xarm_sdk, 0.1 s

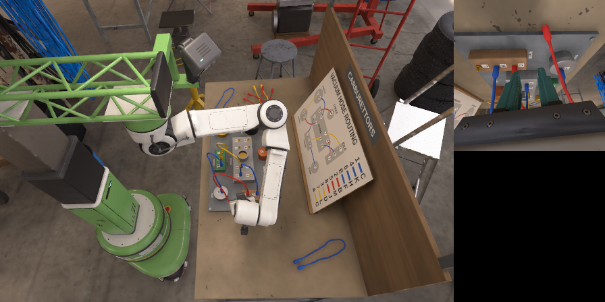R 586 -79 111, -6 53 -84, -98 -19 -5, 30. Base. Camera 592 -495 1125, -5 55 -84, 100 0 -7
arm.set_servo_cartesian([586.5, -79.2, 110.6, -176.8, 32.4, -77.6])
arm.set_gripper_position(267)
base.move(0.0, 0.0, 0.0)

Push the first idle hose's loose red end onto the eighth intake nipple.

arm.set_servo_cartesian([566.4, -93.3, 111.9, -172.5, 25.3, -81.0])
base.move(0.1, 0.0, 0.0)
